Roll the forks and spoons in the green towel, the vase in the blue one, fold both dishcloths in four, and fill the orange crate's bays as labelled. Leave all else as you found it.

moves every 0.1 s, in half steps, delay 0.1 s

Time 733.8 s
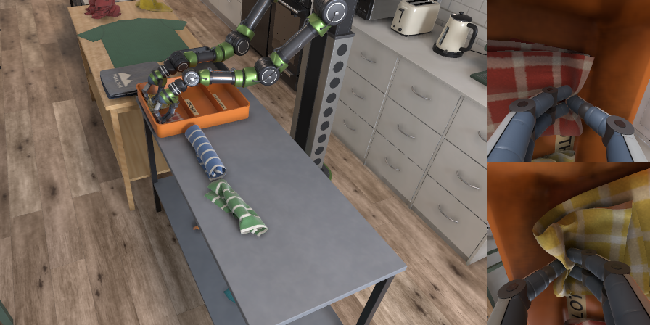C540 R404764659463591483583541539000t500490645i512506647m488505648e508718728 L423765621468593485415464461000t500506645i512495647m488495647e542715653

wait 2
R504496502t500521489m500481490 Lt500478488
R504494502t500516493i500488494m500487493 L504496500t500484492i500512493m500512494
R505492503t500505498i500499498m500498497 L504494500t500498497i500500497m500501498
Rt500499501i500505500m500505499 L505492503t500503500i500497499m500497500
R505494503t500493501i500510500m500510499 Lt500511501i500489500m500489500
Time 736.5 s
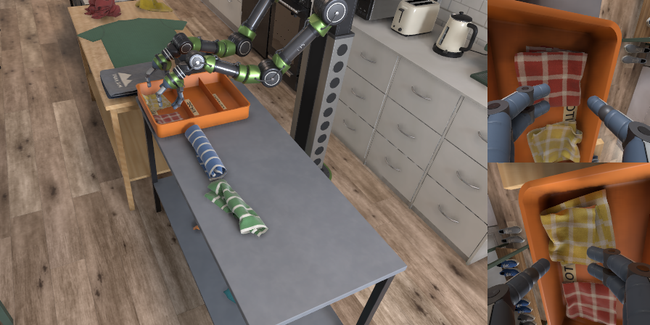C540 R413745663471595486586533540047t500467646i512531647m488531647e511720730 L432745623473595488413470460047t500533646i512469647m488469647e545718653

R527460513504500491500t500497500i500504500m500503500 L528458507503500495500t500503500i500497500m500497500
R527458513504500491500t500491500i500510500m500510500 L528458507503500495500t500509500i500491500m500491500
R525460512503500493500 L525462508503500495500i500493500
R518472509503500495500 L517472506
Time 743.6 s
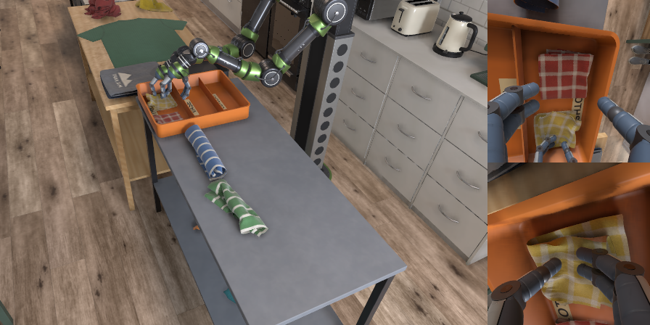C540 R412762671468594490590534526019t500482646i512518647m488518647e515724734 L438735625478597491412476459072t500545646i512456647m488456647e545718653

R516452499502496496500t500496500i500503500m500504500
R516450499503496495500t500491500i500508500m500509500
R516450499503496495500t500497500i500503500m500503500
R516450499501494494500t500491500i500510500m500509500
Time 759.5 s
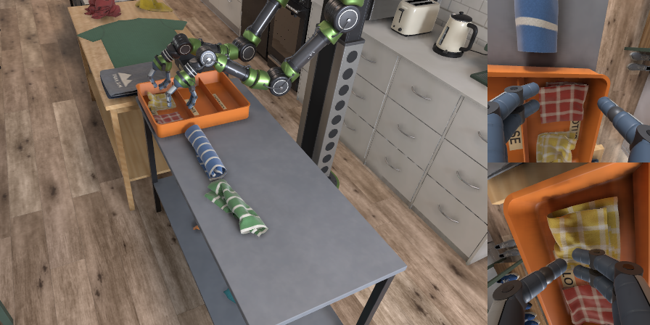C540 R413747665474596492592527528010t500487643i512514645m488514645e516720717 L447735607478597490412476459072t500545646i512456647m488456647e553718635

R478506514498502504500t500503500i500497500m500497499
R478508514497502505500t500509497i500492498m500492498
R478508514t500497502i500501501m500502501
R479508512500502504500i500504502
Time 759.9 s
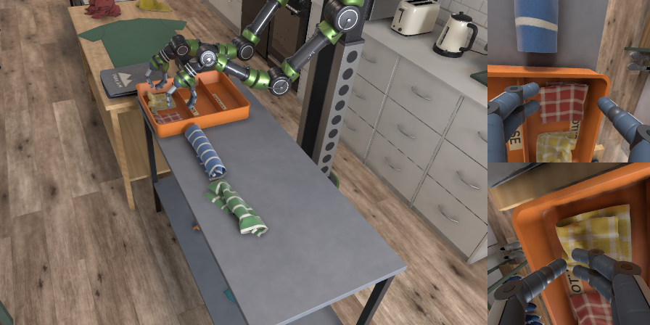C540 R409749667472596492592529526002t500491642i512510644m488510644e514720718 L447735607478597490412476459072t500545646i512456647m488456647e553718635

R487504509t500492503i500506502
R496502505499502502500
hold
hold
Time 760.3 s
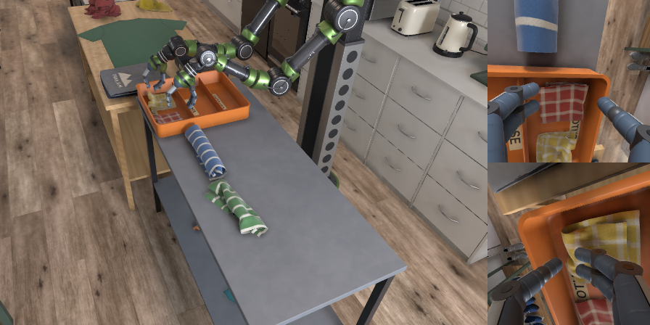C540 R406750668470595492592531525015t500483645i512516647m488515646e513719718 L447735607478597490412476459072t500545646i512456647m488456647e553718635

hold
R498506504499500502500t500502499i500498499m500499499
R492516507499500506500t500507497i500495498m500495498
R489524510498500508500t500503499i500498499m500498499
R488526512498500508500t500507498i500495499m500495499
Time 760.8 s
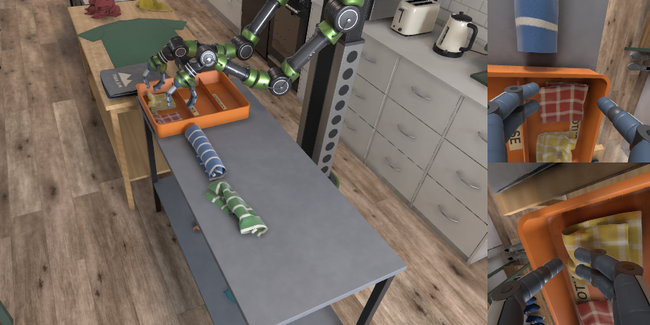C540 R405751669469595492592532524012t500485644i512514646m488514646e514719719 L447735607478597491412476459072t500545646i512456647m488456647e553718635

R489524510t500511495i500491497m500491497
R487524509497500505500t500511495i500491497m500491497
R488524506t500493503i500505502m500505502
R491524505500500504500
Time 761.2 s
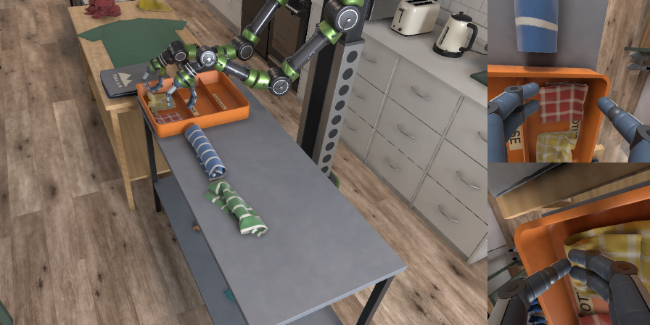C540 R403756670466593491590536524000t500496640i512506643m488506643e514720720 L447735607478597490412476459072t500545646i512456647m488456647e553718635

R493522501
R493522501
R494522499
R494520499
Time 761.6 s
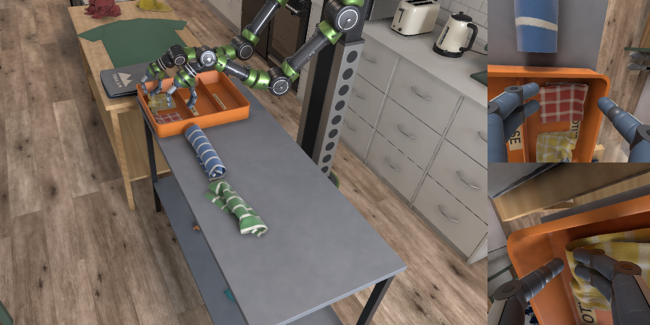C540 R401760671464593491590537524012t500485645i512514646m488514646e514720720 L447735607478597490412476459072t500545646i512456647m488456647e553718635

R496518500
R497514501
R498510499
R501508498
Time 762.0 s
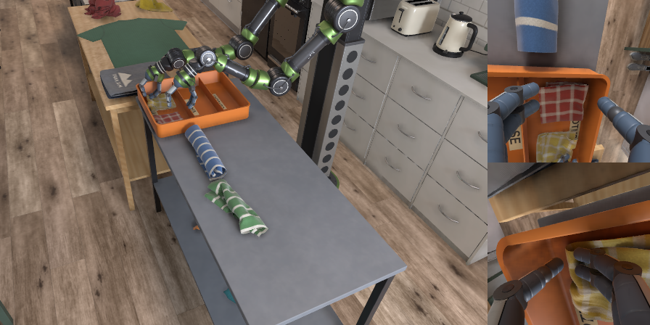C540 R399764671464593491590537524013t500485645i512514646m488514646e513719720 L447735607478597490412476459072t500545646i512456647m488456647e553718635

R501504498
R500502500
hold
hold
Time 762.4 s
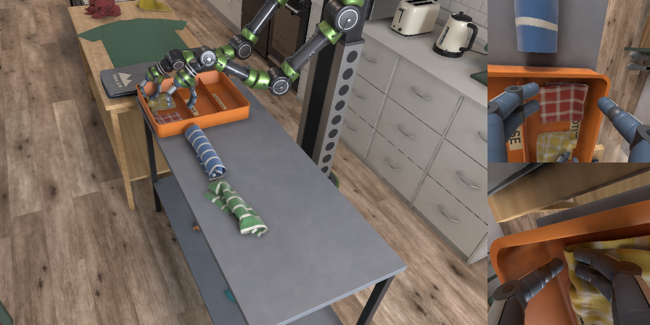C540 R399765671464593491590537524013t500485645i512514646m488514646e512719720 L447735607478597490412476459072t500545646i512456647m488456647e553718635

R502496501
R503494499
R504488500
R504482500
R505474503
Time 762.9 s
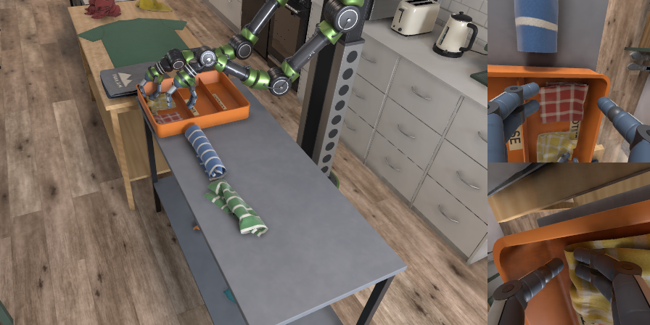C540 R399765671464593491590537524013t500485645i512514646m488514646e512719720 L447735607478597490412476459072t500545646i512456647m488456647e553718635

R505470503
R510468503
R513466502499500497500t500495500i500504500m500505500
R522462504500500496500i500505500
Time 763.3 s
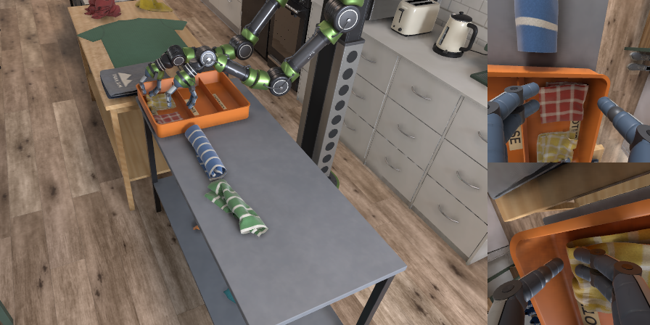C540 R400760671464593491590537524013t500485645i512515646m488515646e513719720 L447735607478597490412476459072t500545646i512456647m488456647e553718635

R531456506501500494500i500504500
R541450506503500495500t500493500i500507500m500506500
R546446506503500493500t500496500i500504500m500504500
R549446508502500492500t500491500i500509500m500509500
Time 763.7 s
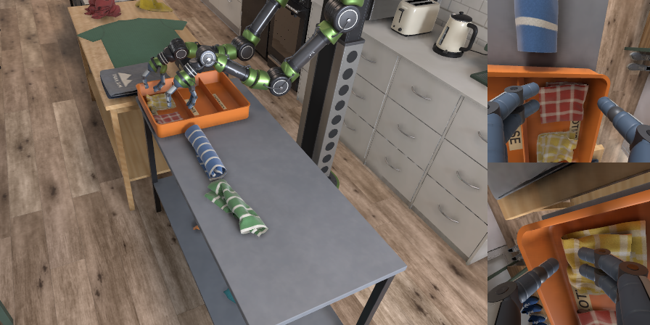C540 R405752672467594491591534524026t500478645i512521646m488521646e515721721 L447735607478597490412476459072t500545646i512456647m488456647e553718635

R549446508503500490500t500496500i500504500m500504500
R550446506503500490500t500490500i500510500m500510500
R550446506503500490500t500496500i500504500m500504500
R550446506503500490500t500490500i500511500m500511500
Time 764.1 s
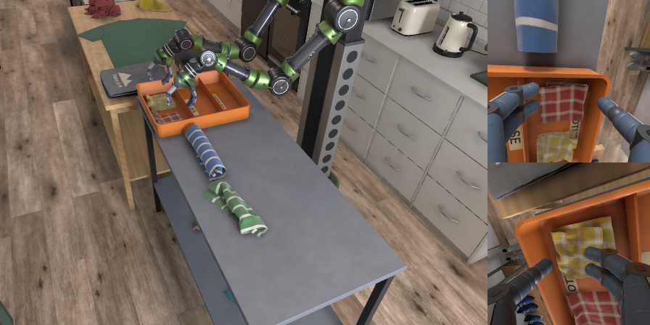C540 R414743673472596492593529525043t500470645i512529647m488529647e517723721 L447735607478597491412476459072t500545646i512456647m488456647e553718635

R548448507502500492500i500508500
R533464505503500495500
hold
R506494501501500498500m500501500
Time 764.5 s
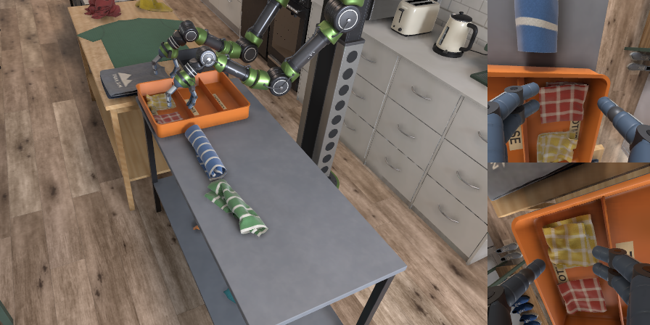C540 R421735674476597494594525525058t500462645i512537647m488537647e519723721 L447735607478597490412476459072t500545646i512456647m488456647e553718635

R502498501
hold
B500501500
B500510500
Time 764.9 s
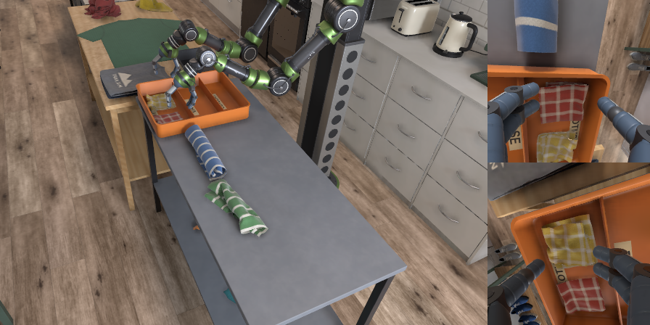C540 R421735674477597494594524525059t500462645i512538647m488538646e519723720 L447735607478597490412476459072t500545646i512456647m488456647e553718635

B500525500
B499539499
B499545499
B499541500
